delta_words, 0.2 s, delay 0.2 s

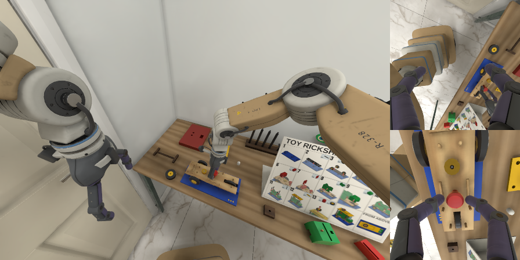R 92 549 329, 0 100 0, 53 0 85, 35, tips 0 -26 146, 0 25 147. L -179 306 145, 0 100 0, -4 0 100, 100, tips 0 59 146, 0 -58 146. Base. Head -7 41. Camera 1401, 0 66 75, 100 0 0

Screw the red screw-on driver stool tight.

R down 1 ccw 13 open 1t500500500i500500500 L right 0 tipaway 0 close 1t500500500i500500500 B500500500
